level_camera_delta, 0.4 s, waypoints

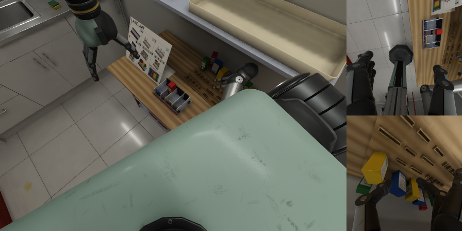R 362 679 502, 7 94 33, -99 2 16, 53, tips 0 -36 145, 23 102 129, 0 34 147, -23 102 129. L -190 317 328, 0 100 0, 86 0 52, 126, tips 0 76 145, 23 -74 147, 0 -74 147, -23 -74 147. Base. Head -31 66. Camera 820, 0 91 40, 100 0 0

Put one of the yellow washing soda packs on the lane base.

R586511497491524509501t500501500i500499501m500500500r500500500 L500500500 B500500500
